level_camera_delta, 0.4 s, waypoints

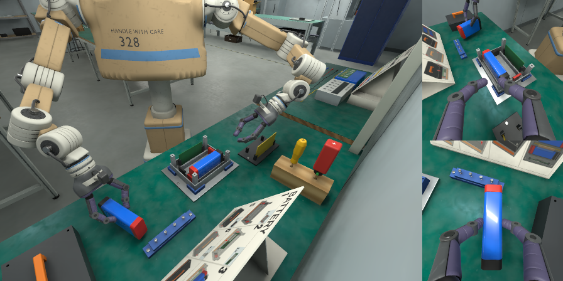R -252 496 287, 43 86 -25, -50 -1 -87, 28, tips 0 -23 145, 0 22 146. L 106 406 527, -73 64 -22, -28 0 96, 18, tips 0 18 146, 0 -17 147. Base. Camera 578, 1 63 78, 100 -2 0

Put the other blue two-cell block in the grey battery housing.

R516450537500477500485t500528487i500459478 L500500500500500500499t500500500i500500500 B500500500
